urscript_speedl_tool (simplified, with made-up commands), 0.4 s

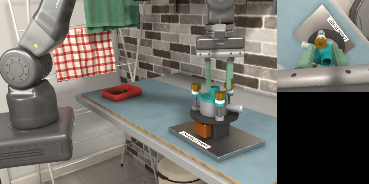R 190 222 757, 0 100 0, -99 0 15, 38. Camera 408, -2 29 96, 100 6 0

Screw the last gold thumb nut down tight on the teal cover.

speedl(in_tool([-0.144, 0.101, -0.017, -0.01, 0.00, -0.57]), a=5)
rq_move(167)
